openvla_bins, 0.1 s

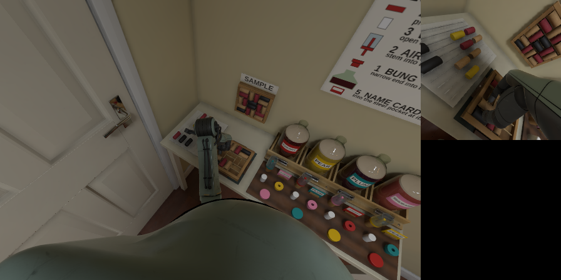R 37 68 876, 1 79 61, 54 -52 66, 12, tips 19 34 149, 20 78 150, 9 53 76, -13 51 68. Base. Head 21 55. Camera 802, 0 -57 -82

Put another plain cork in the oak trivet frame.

128 128 128 128 128 128 30 128 128 128 128 128 128 128 128 130 128 128 130 128 128 128 128 128
